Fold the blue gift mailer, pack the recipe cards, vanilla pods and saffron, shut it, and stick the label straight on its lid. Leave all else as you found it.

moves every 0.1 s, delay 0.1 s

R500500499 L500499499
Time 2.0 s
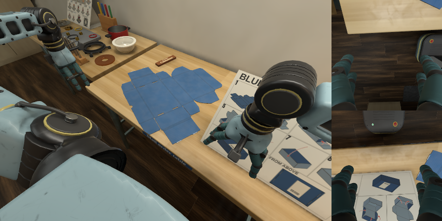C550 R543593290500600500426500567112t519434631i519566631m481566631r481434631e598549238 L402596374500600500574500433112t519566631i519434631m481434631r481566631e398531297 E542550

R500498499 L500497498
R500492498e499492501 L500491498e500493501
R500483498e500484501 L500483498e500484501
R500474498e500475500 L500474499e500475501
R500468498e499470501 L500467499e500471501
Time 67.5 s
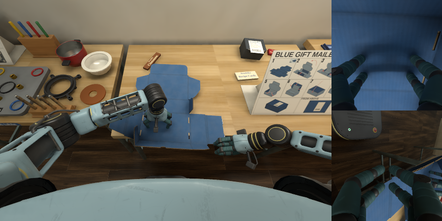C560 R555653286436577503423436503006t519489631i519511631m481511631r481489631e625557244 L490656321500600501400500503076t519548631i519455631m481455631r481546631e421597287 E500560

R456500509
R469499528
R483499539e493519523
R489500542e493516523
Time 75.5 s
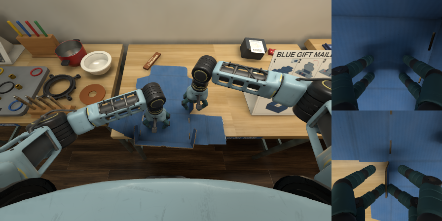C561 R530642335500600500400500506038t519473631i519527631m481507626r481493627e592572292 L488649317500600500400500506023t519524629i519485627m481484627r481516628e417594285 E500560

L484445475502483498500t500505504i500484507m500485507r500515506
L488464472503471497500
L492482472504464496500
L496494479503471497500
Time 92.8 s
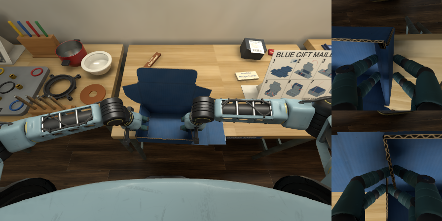C560 R527650313500598518400499506000t518503625i519516630m481507626r481493626e599578286 L470647313518596523402516509023t519517631i519478631m481482632r481519631e390584271 E500560

L498511496511497509500t500495500r500494500
L497509497t500499500
L496508498503499504500i500502500
L496507499501499503500t500488495i500520493m500519493r500484493
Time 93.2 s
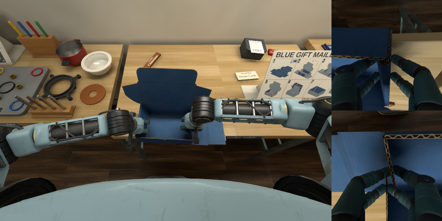C560 R527650313500598518400499506000t518503625i519516630m481507626r481493626e599578286 L469649312509593535400506507021t519514632i519476632m481480632r481514632e392588271 E500560

L496506499t500478489i500535483m500534483r500470482
Lt500473484i500545473m500543473r500462473
L496505499499500502500i500542475m500541474
Li500541476r500464474
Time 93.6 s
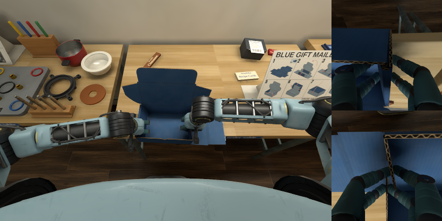C560 R527650313500598518400499506000t518503625i519516630m481507626r481493626e599578286 L469650312507593537400505507016t519511630i519479631m481483631r481511631e392588271 E500560

Lt499480488i500526485m500532480r500468476
Lm500532479
hold
hold
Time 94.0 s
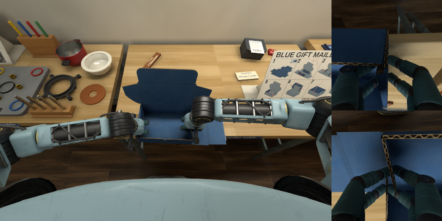C560 R527650313500598517400499506000t519503625i519517631m481507626r481493626e599578286 L469650312506593536400504507003t518507628i519488628m481488629r481507629e393589271 E500560

Lt500482490i500525486m500530481r500471479
Lt500486493i500518491m500524487r500477485
Lt500489495i500514494m500520490r500481488
Lt500492497i500510496m500517493r500484491
Lt500493497i500508497m500514494r500486492
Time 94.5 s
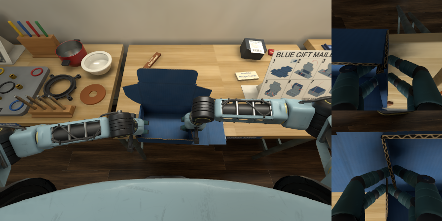C560 R528650313500598517400499506000t519503625i519517631m481507626r481493626e599578286 L469650312506593536400504507004t518508629i519488628m481488629r481508629e393588271 E500560

Lt500494498i500506498m500513495r500488494
Lt500495498i500505498m500512495r500489494
Li500505499m500511496r500490495
Li500504499m500510496
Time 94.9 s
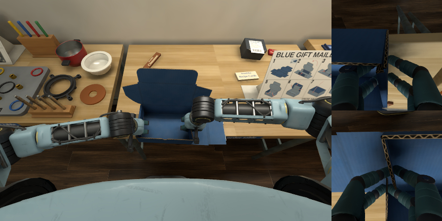C560 R528650313500598517400499506000t519503625i519517631m481507626r481493626e599578286 L469650312506593536400504507005t519508629i519487629m481487630r481508629e393588271 E500560

Lt500496498r500491496
L499503499i500504499
Rt500497502i500485495m500490495r500510495 Lt500496499
Rt500499501i500494498m500496498r500504498
